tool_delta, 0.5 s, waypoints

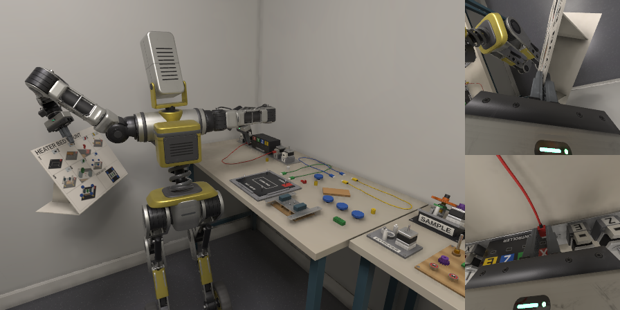R 94 514 1767, 29 94 16, -49 0 87, 15. L -724 352 1223, 46 86 -23, -86 49 10, 3. Base. Camera 573, 0 32 95, 100 0 0

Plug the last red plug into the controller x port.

R499500500500503500485 L500499500501500500497 B500500500
